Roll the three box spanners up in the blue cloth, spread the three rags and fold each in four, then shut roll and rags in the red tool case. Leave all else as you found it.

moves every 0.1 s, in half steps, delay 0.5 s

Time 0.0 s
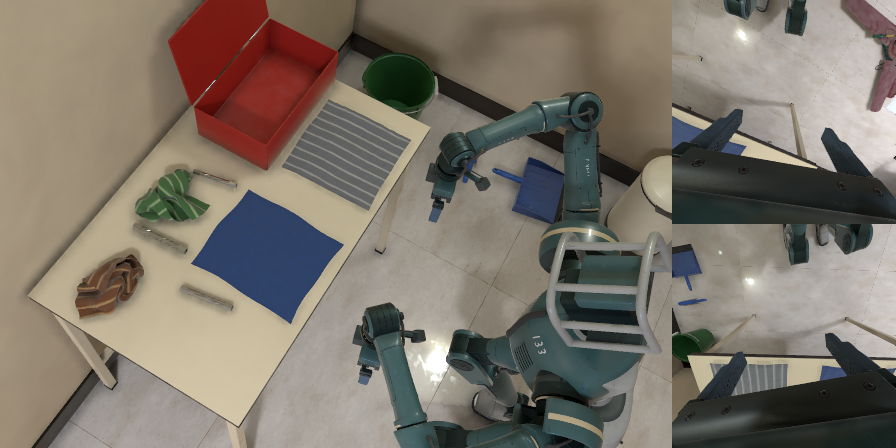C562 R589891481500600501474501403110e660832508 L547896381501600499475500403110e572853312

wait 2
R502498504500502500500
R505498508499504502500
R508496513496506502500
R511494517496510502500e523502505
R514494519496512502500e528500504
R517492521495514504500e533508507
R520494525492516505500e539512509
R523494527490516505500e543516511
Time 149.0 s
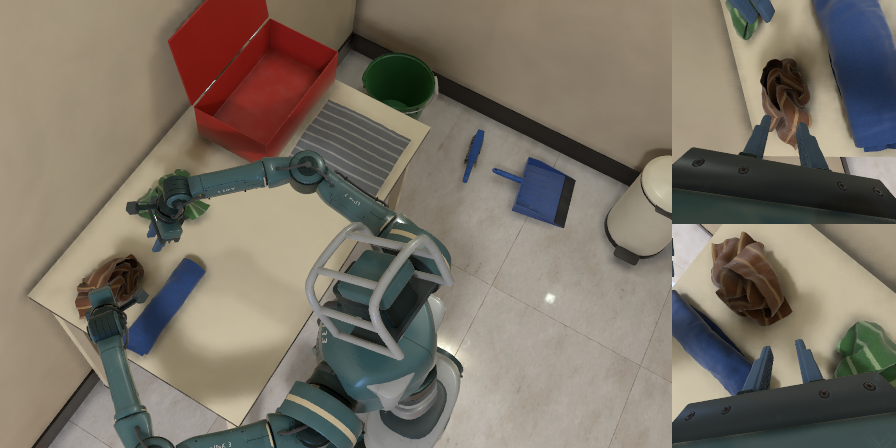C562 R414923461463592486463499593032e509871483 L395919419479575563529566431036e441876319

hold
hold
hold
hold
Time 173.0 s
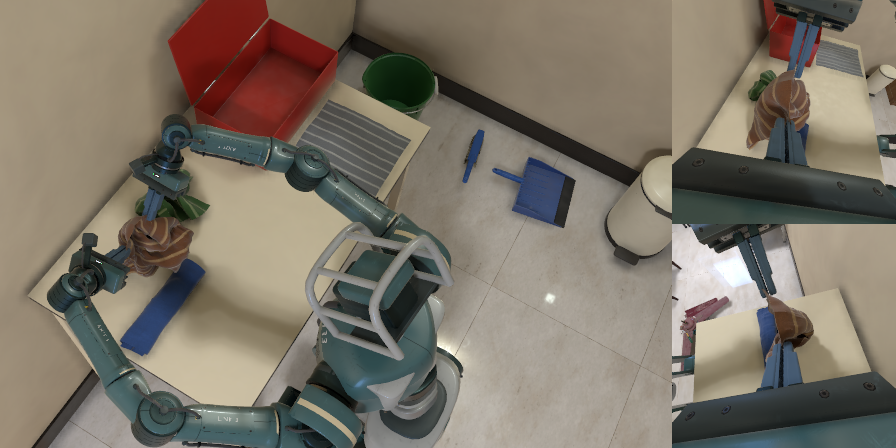C562 R421875454467577445414500551002e509859478 L411878430531564570590503457002e443853334

hold
hold
hold
hold
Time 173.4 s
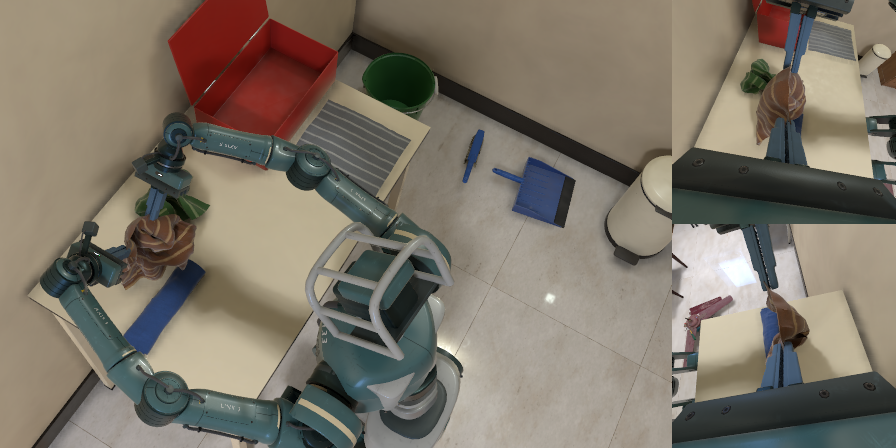C562 R423875454469577444413500549002e509859479 L412876429535571561587500451002e445850343

hold
hold
hold
hold
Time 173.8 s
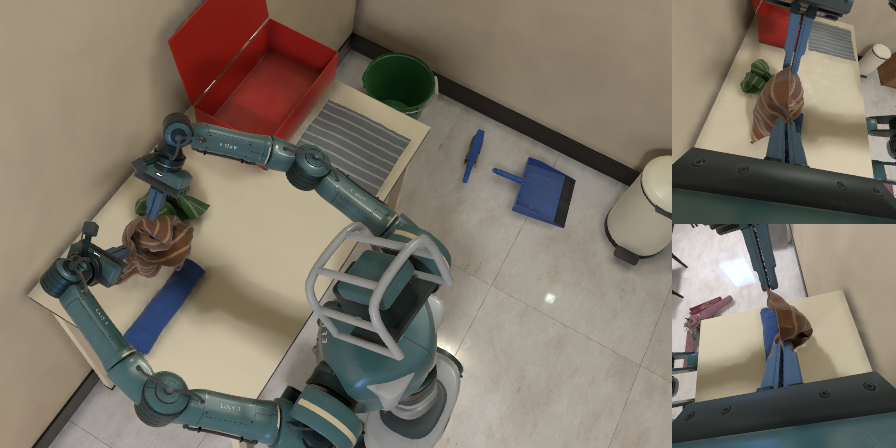C562 R422875454469577444413500549002e509859479 L412876429535571562587500451002e445850343

hold
hold
hold
hold
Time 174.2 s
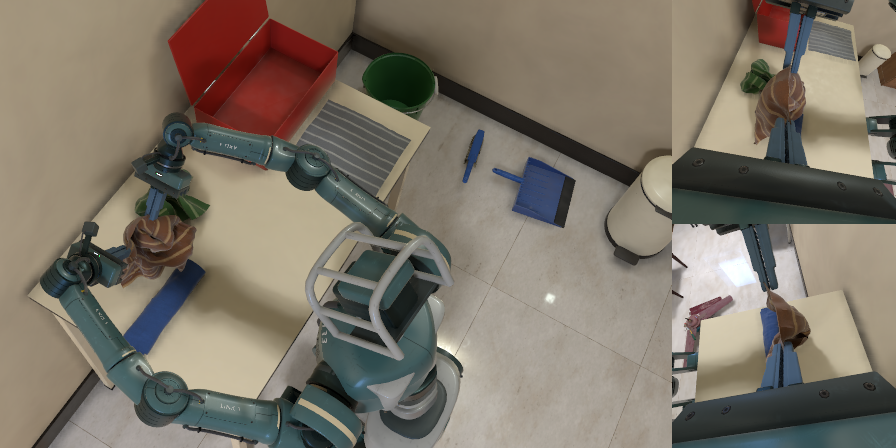C562 R422875454469577444413500549002e509859479 L412876429535571562587500451002e445850343

hold
hold
hold
hold
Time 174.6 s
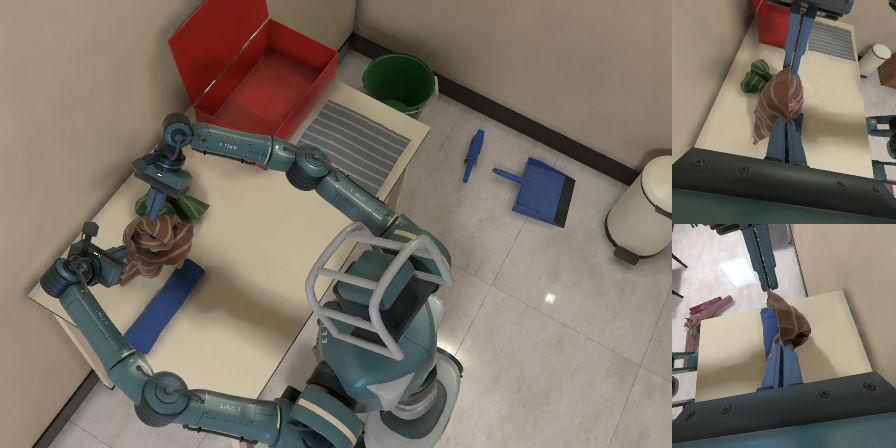C562 R422875454469577444413500549002e509859479 L412876429535571562587500451002e445850343

L498500496
L495500492
L495500490
L493500488
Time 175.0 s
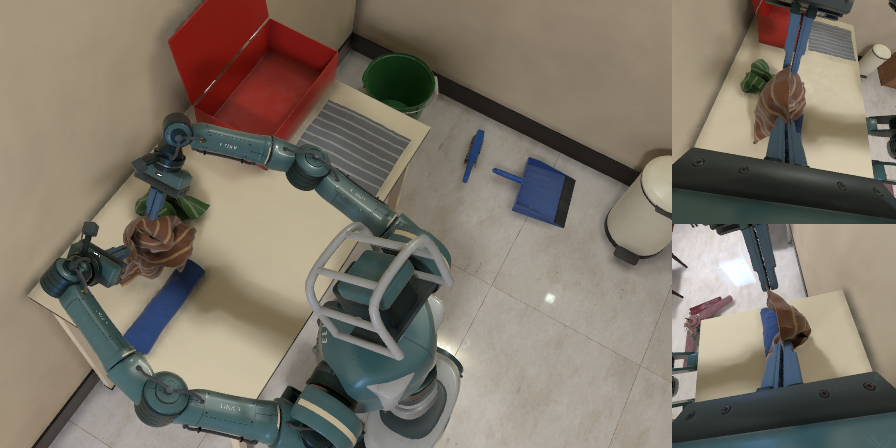C562 R422875454469577444413500549002e509859479 L412876429535571562587500451002e445850343

L493500488
L493500488
L495500490
L495500490
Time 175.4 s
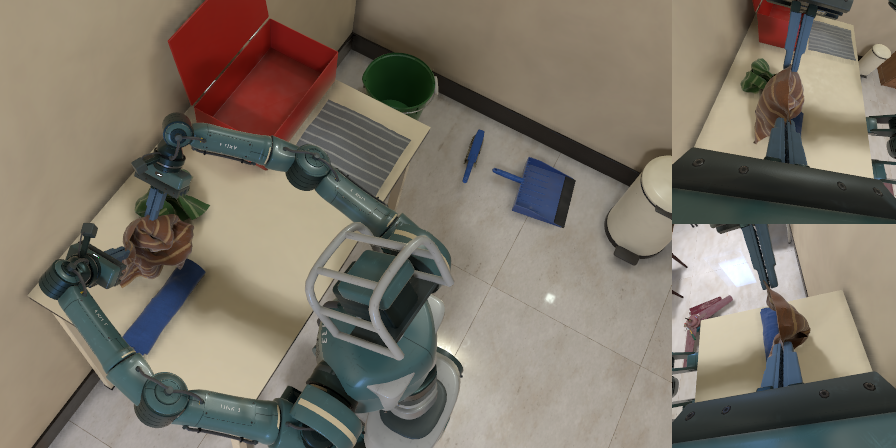C562 R422875454469577444413500549002e509859479 L411876428535571562587500451002e444850343

L494500491
L495500492
L497500491
L497500491
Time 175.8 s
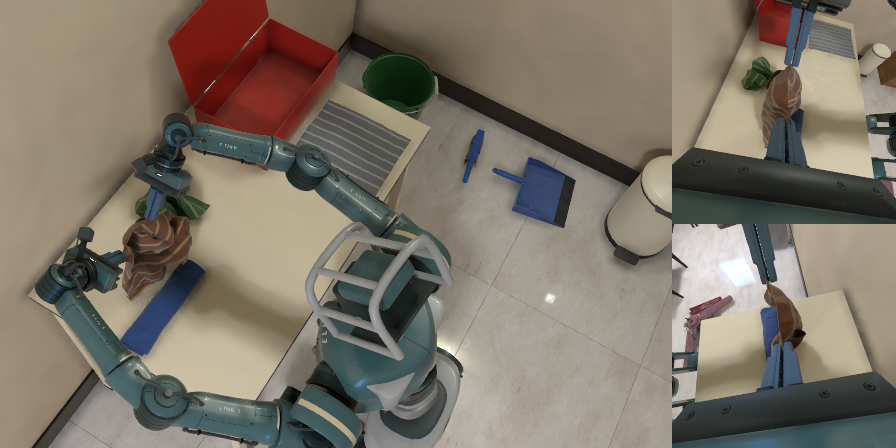C562 R422875454469577444413500549002e509859479 L410876426535571562587500451002e444851342

L496498495
hold
hold
hold
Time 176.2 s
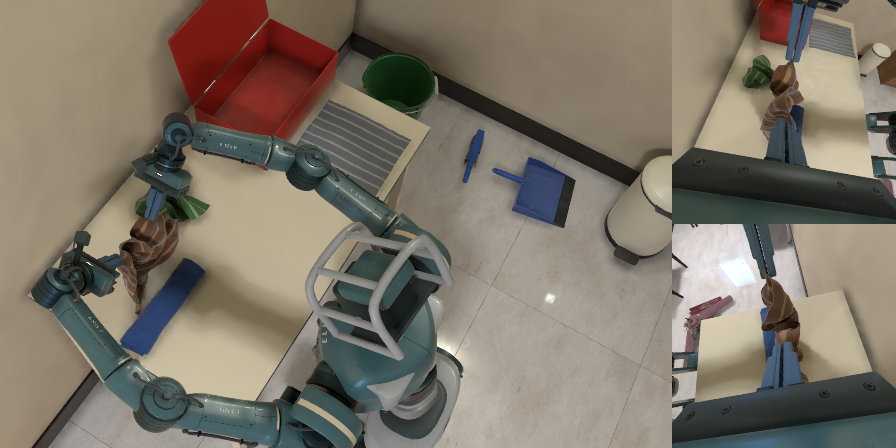C562 R422875454469577444413500549002e509859479 L409876424535571562587500451002e444851341

hold
hold
hold
hold
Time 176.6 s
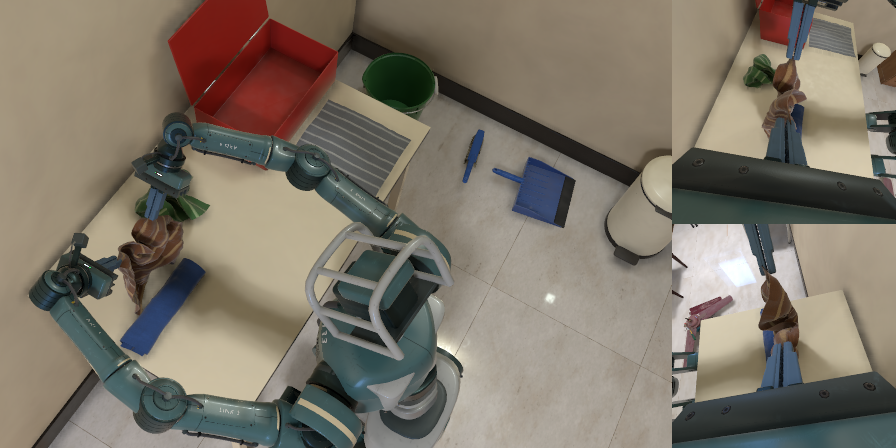C562 R422875454469577444413500549002e509859479 L408876423535571562587500451002e444851340

hold
hold
hold
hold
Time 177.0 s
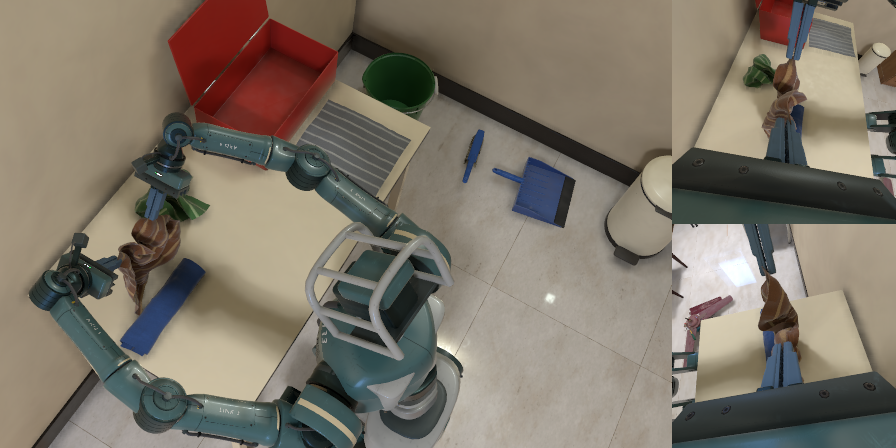C562 R422875454469577444413500549002e509859479 L408876423535571562587500451002e444851340

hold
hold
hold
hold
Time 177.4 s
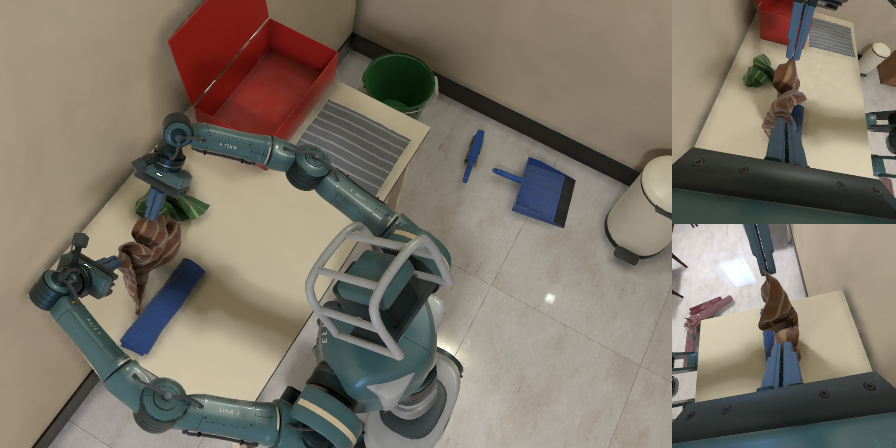C562 R422875454469577444413500549002e509859479 L408876423535571562587500451002e444851340

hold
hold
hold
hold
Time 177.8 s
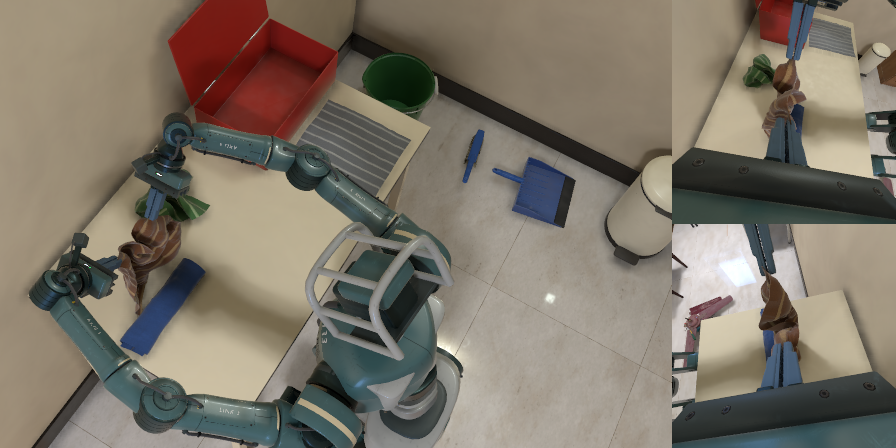C562 R422875454469577444413500549002e509859479 L408876423535571562587500451002e444851340

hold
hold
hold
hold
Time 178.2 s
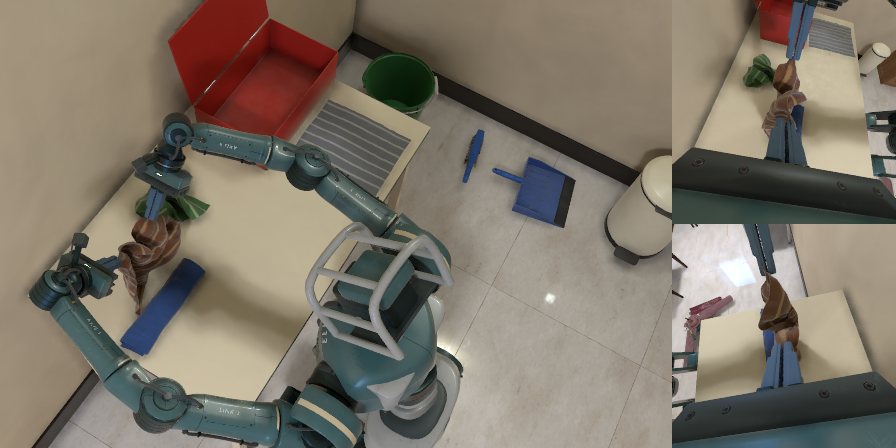C562 R422875454469577444413500549002e509859479 L408876423535571562587500451002e444851340

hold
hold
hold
R506496502499500502500 L499496487499500502500
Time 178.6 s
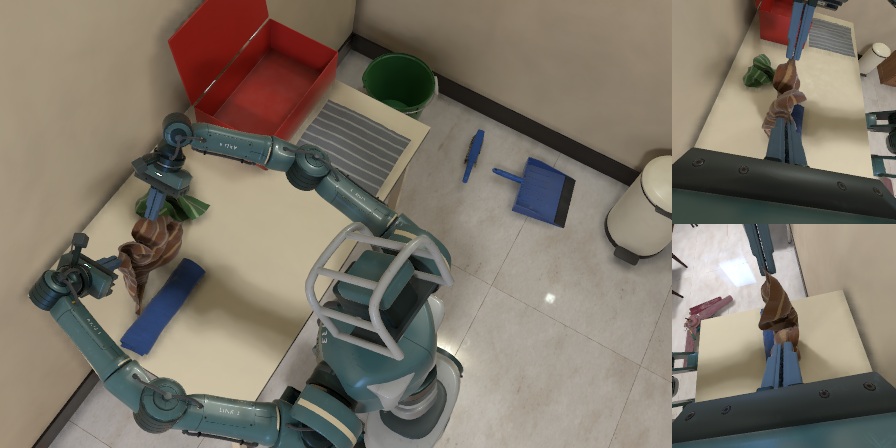C562 R422875454469577444413500549002e509859479 L408876423535571562587500451002e444851340

R514492504 L498492475497500501500
R517488507 L496488469497500501500
R517488507 L496488469
R516488505497500501500 L498490470497500501500
R516488505 L498490470
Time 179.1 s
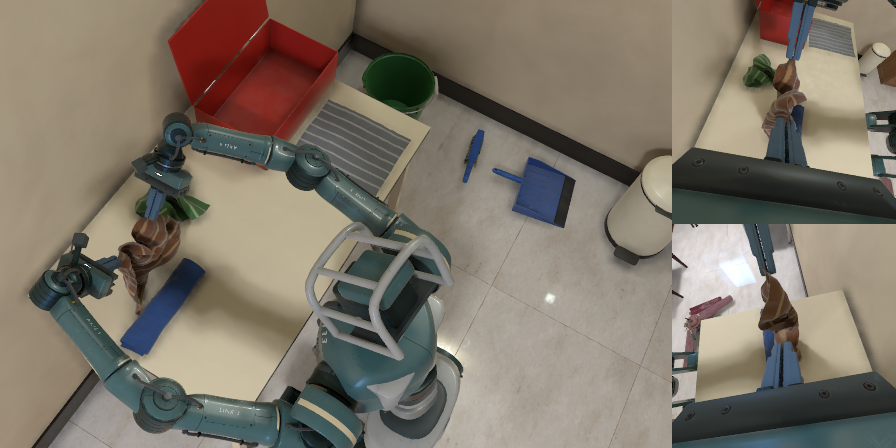C562 R422875454469577444413500549002e509859479 L408876423535571562587500451002e444851340

R517490507 L497488472497502501500
R517490507 L495488471
R516490505499500502500 L497488472499500502500
R516488505 L498490470498500503500
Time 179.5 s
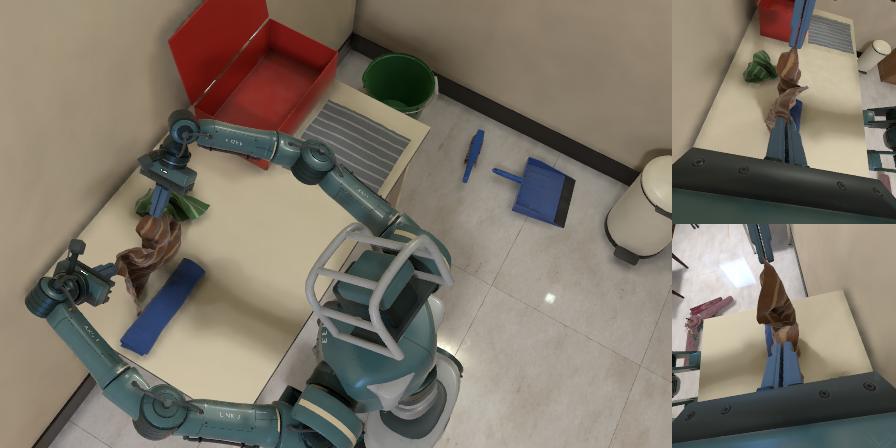C562 R426873455468576444413500549002e512859483 L407874417534572561587500451002e445850336

R516488505497500501500 L498490470
R516490505 L497490472497500501500
R509496504 L498494484
L499498494
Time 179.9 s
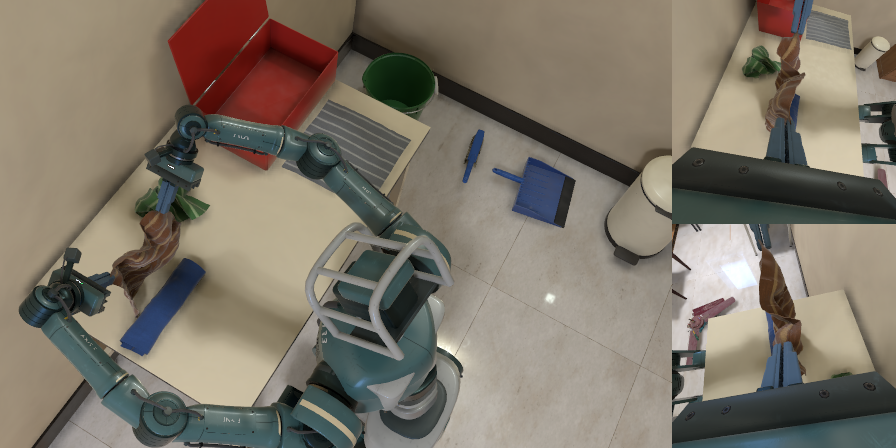C562 R429870457468575443413500549002e515859487 L407871410534573559587500451002e445849333

hold
hold
hold
hold
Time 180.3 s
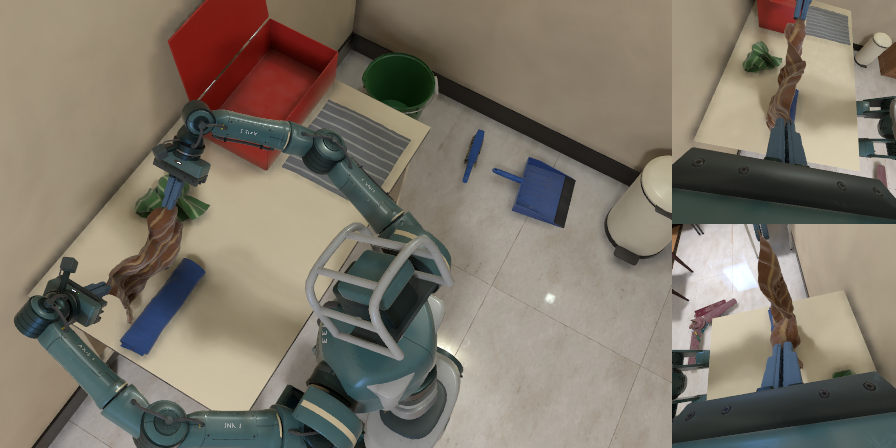C562 R433868458467574442413500549002e518858490 L406869404533574558587500451002e446848329

hold
hold
hold
hold
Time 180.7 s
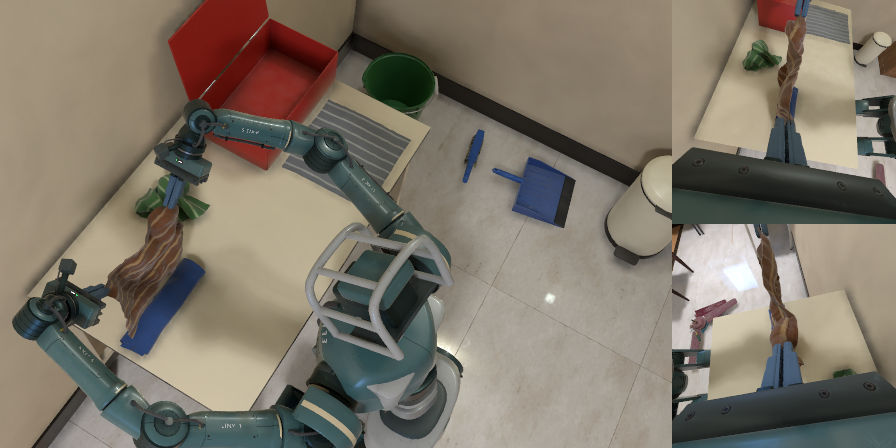C562 R433868458467574442413500549002e519858491 L406868403533575558587500451002e446848329

hold
hold
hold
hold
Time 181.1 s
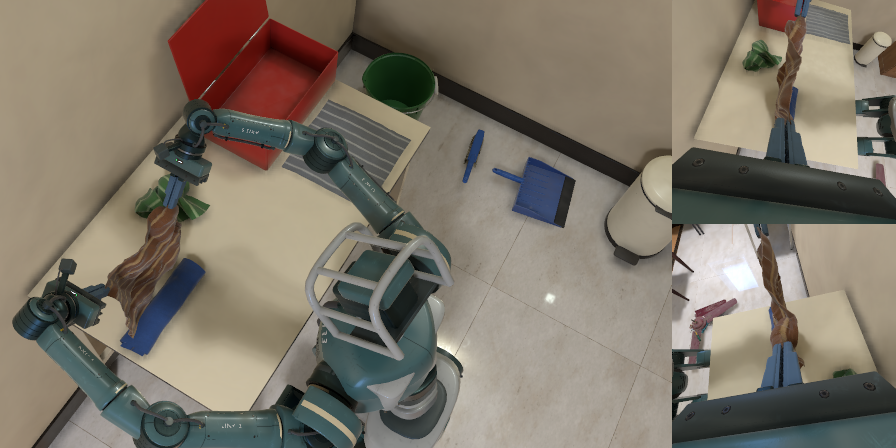C562 R433868458467574442413500549002e519858491 L406869403533575558587500451002e446848329

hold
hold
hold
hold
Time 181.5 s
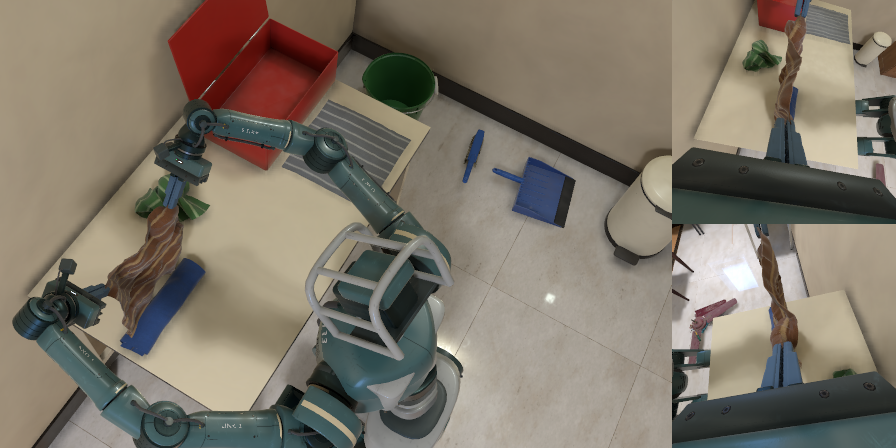C562 R433868458467574442413500549002e519858491 L406869403533575558587500451002e446848329

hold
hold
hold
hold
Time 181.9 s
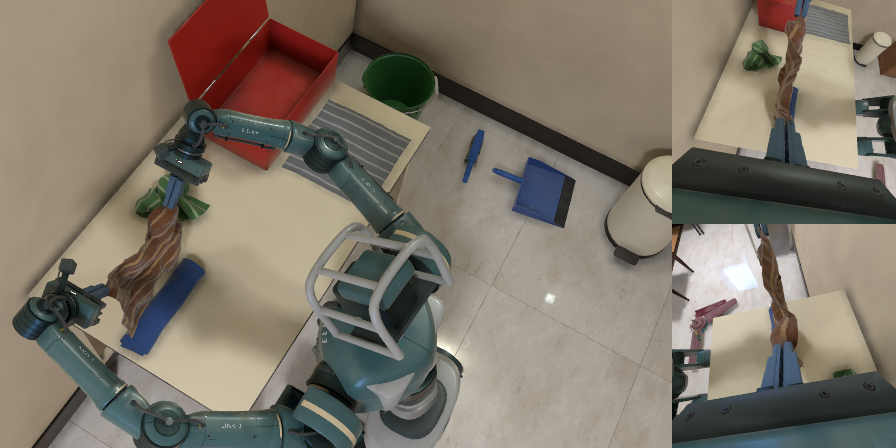C562 R433868458467574442413500549002e519858491 L406869403533575558587500451002e446848329

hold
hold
R514518493503500502500 L513520492499500504500e506496468
R529538485507500504500 L527538484498500506500
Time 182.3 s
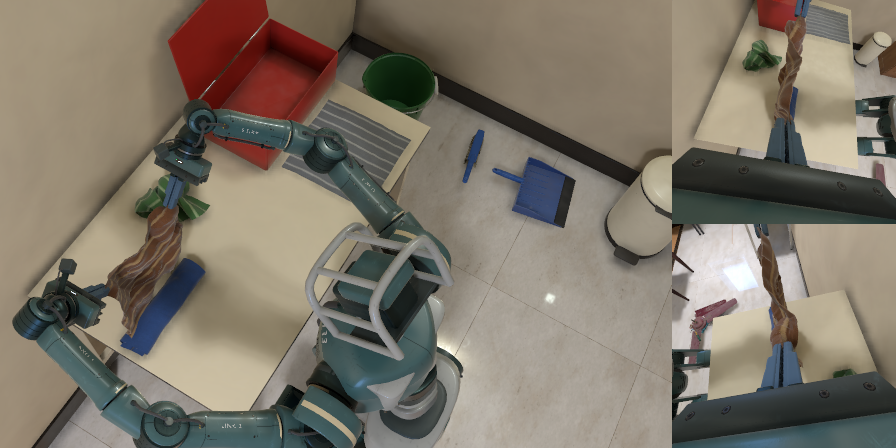C562 R433868458467574442413500549002e519858491 L406869403533575558587500451002e446848329

R534544484507500504500 L532542480497500508500
R534544484506500502500e537514534 L530544479497500508500
R534544484506500502500 L530544479497500508500
R535542482506500502500 L533544479496500507500
R535542482504500501500 L532542480496500507500
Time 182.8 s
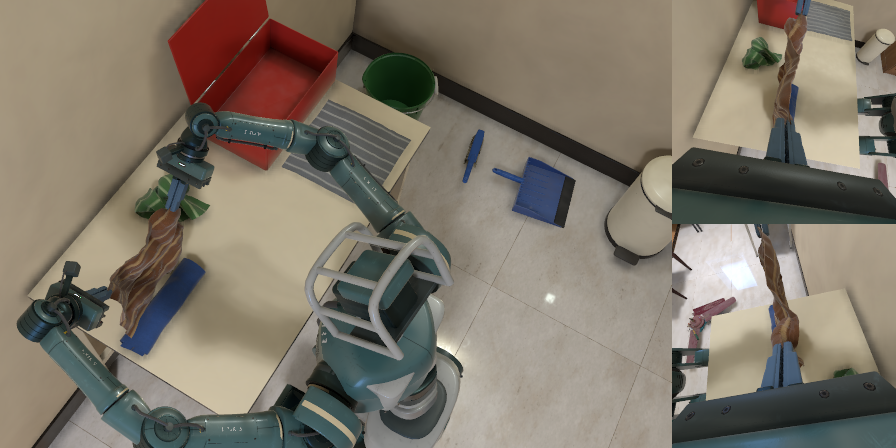C562 R435870457466575443413498549002e520859492 L408872402531576558587502451002e447848326

R535542482506500499500 L532540480495500508500
R535542482507500500500 L533542479493500507500
R535540482506500502500 L533542479494500506500
R535542482504500501500 L533542479496500507500
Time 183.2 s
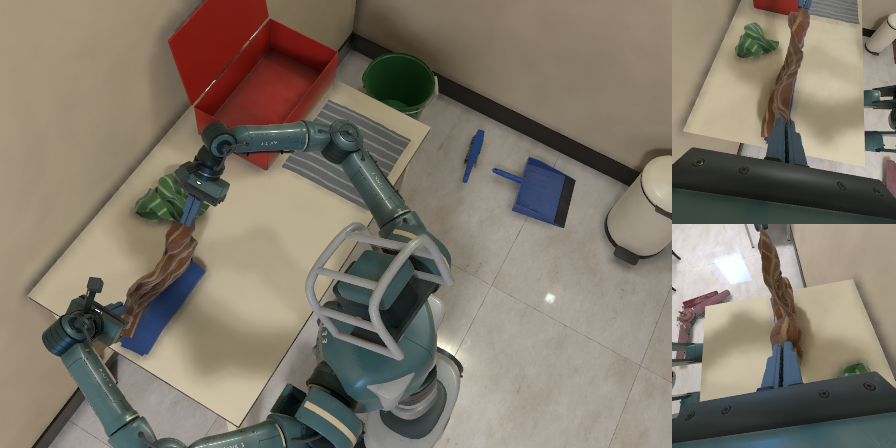C562 R443880453464577447413493549002e528863500 L415881398526578556587506451002e449850313

R535542482506500499500 L533542479496500507500e517510466
R535542482507500500500 L533542479496500507500
R535540482506500502500 L532540480496500507500
R535542482504500501500 L530542479494500506500
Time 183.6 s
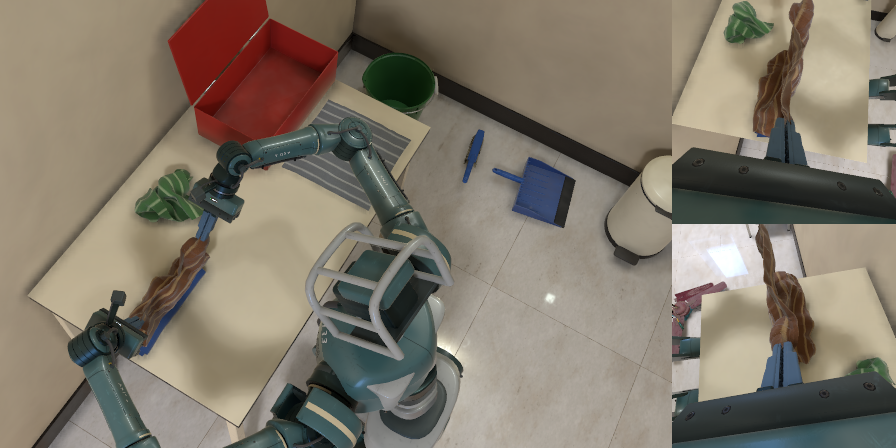C562 R450889449464579451413491549002e534866505 L423891393522582553587509451002e452853304

R535542482504500501500 L531542478494500506500
R534542481504500501500 L533542479496500507500
R535542482506500499500 L535542480496500507500
R535540482506500499500e511500505 L534542481494498506500
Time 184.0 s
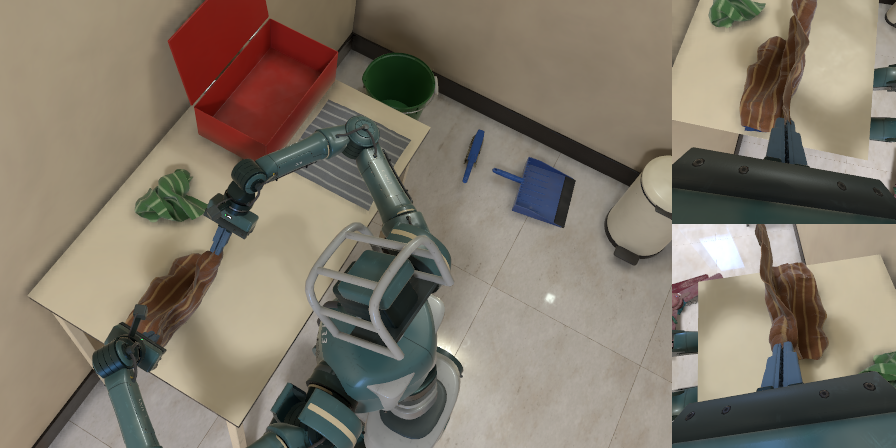C562 R458899445463582455414488549002e539869508 L430900389517585550586512451002e456856296

R535540482506502499500 L532542480494498506500e511528479
R535540482504502501500 L533542479494500506500
R534542481504500501500 L533542479494500506500
R535542482506500499500 L534542481494500506500
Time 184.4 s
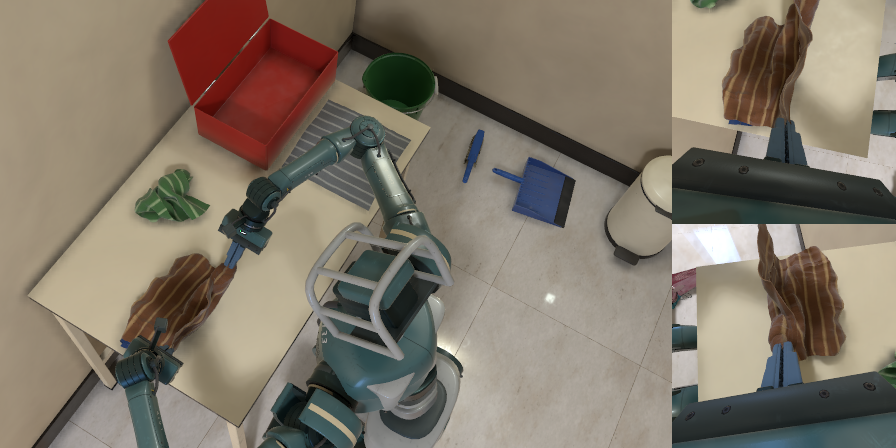C562 R466908441463583458414486549002e543871510 L437909384512587547586514451002e459861290

R536540481506500499500 L534542481494498506500
R536540481 L533542479495498504500
R536540481502500501500 L535540480495500504500
R536538481 L535538480496500502500
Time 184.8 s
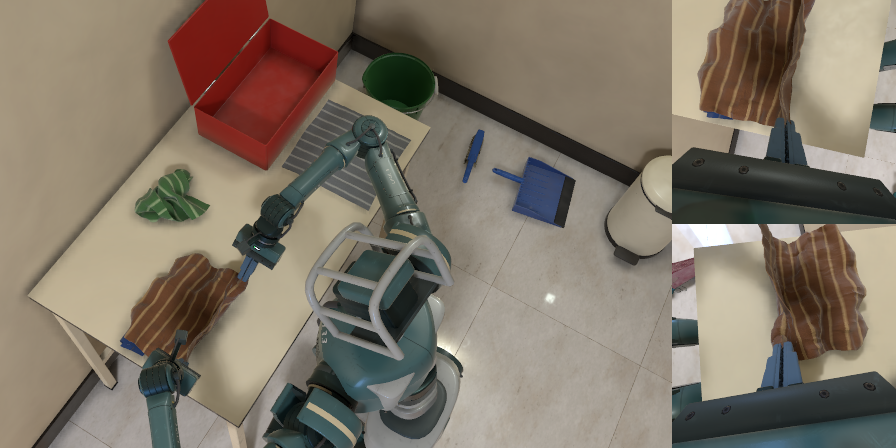C562 R473918436463585462414484549002e545872511 L445919379508590543586516451002e462867285

R534534481 L535536480497500501500
R522522488 L522522488
L507508497
hold
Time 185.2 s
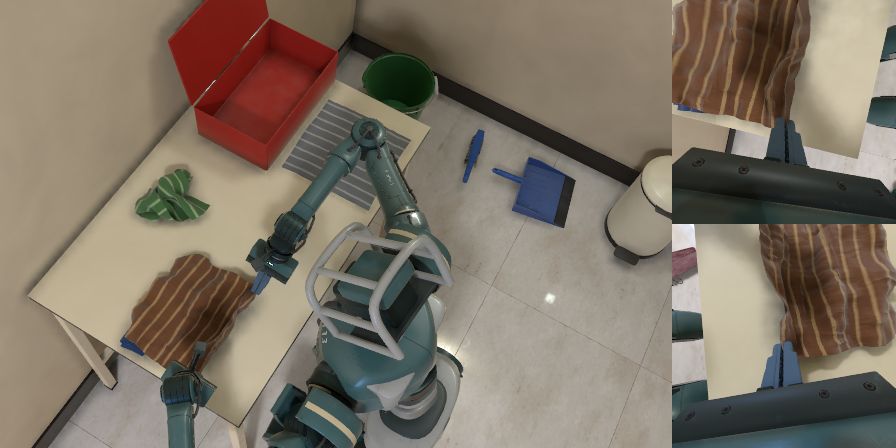C562 R481927432463586465414483548002e545875511 L453928375504592540586517451002e465872281

hold
hold
hold
B499500500
